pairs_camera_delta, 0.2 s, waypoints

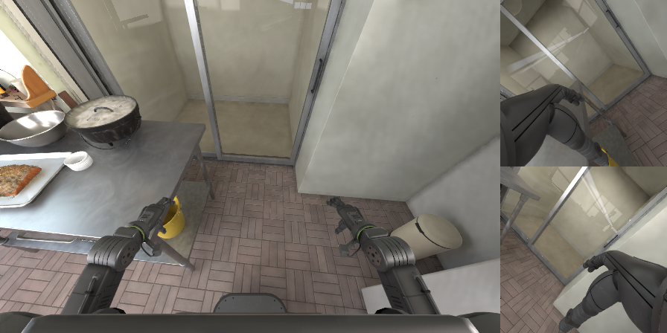R 291 175 581, -3 37 93, -8 -93 37, 81, tips 13 -11 103, 20 89 104, 5 90 105, -9 34 55, -18 32 50. L -288 174 582, 3 37 93, -8 93 -36, 81, tips 13 11 103, 20 -89 104, 5 -90 105, -9 -33 55, -18 -33 51. Base. Head 0 49. Camera 700, 0 -66 -75

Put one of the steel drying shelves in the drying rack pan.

R: position x=+0 y=+0 z=-1 rotation rx=+0.5 ry=+0.2 rz=-0.2 thumb thumb_x=+0 thumb_y=+0 thumb_z=+0 index index_x=+0 index_y=+0 index_z=+0 middle middle_x=+0 middle_y=+0 middle_z=+0 ring ring_x=+0 ring_y=+0 ring_z=+0 little little_x=+0 little_y=+1 little_z=+0 | L: position x=+0 y=-1 z=+0 rotation rx=+0.0 ry=-0.1 rz=+0.0 thumb thumb_x=+0 thumb_y=+0 thumb_z=+0 index index_x=+0 index_y=+0 index_z=+0 middle middle_x=+0 middle_y=+0 middle_z=+0 ring ring_x=+0 ring_y=+0 ring_z=+0 little little_x=+0 little_y=+0 little_z=+0 | base forward=+0 left=+0 turn_left=+15.1
